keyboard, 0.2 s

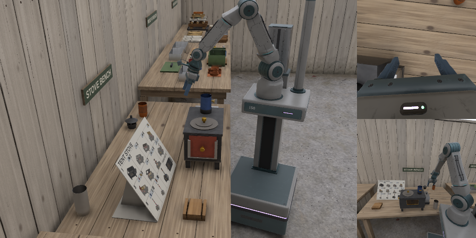R 28 707 1860, -34 94 -2, -7 0 100, 84. Base. Camera 1625, -1 43 90, 100 2 0

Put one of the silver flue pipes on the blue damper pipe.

B 36 0 0.8
